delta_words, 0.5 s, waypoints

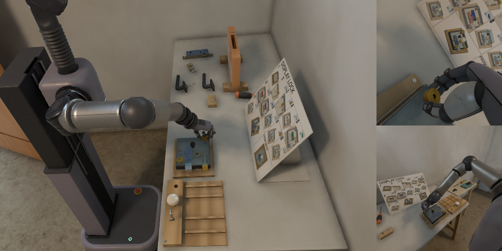R -14 916 848, 0 100 0, 98 0 20, 18, tips 12 24 104, 20 53 105, 6 55 105, -8 34 51. Base. Camera 1778, -6 70 71, 100 9 0

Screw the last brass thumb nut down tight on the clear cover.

R down 1 cw 66 close 15t502520493i498491497m499490496r500501497 B500500500
